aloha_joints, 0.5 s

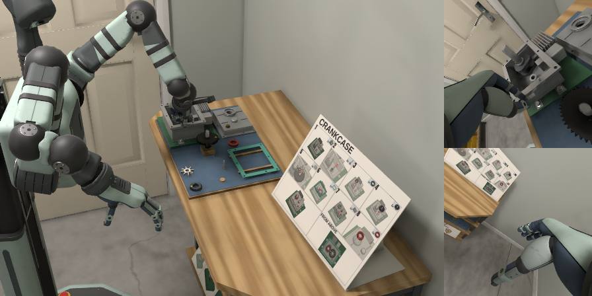R joints 165 0 -87 104 -77 -36 -17, 316 -465 405, 0 0 -100, 100 0 0, 81, tips 13 -10 103, 18 89 104, 3 90 105, -11 90 102. L joints 134 9 19 115 61 -25 96, 409 318 117, 7 3 -100, 37 -93 0, 0, tips 12 -32 104, 14 -47 105, 6 -37 59, -9 -35 52. Torso joints 734. Base. Camera 442 -1319 1190, 5 81 -58, 100 -6 0
[2.335, 0.160, 0.323, 2.007, 1.059, -0.434, 1.684, 0.00, 0.012, -0.032, 0.104, 0.014, -0.047, 0.105, 0.006, -0.037, 0.059, -0.009, -0.035, 0.052, 2.886, 0.001, -1.527, 1.815, -1.341, -0.636, -0.304, 1.00, 0.013, -0.010, 0.103, 0.018, 0.089, 0.104, 0.003, 0.090, 0.105, -0.011, 0.090, 0.102, 0.734, 0.000, 0.000, 0.000]

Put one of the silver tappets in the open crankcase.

[2.287, 0.306, 0.135, 2.002, 0.979, -0.167, 1.577, 0.00, 0.013, -0.035, 0.103, 0.014, -0.043, 0.104, 0.006, -0.037, 0.058, -0.009, -0.035, 0.052, 2.885, 0.003, -1.526, 1.813, -1.340, -0.635, -0.303, 1.00, 0.013, -0.010, 0.103, 0.018, 0.089, 0.104, 0.003, 0.090, 0.105, -0.011, 0.090, 0.102, 0.734, 0.000, 0.000, 0.000]
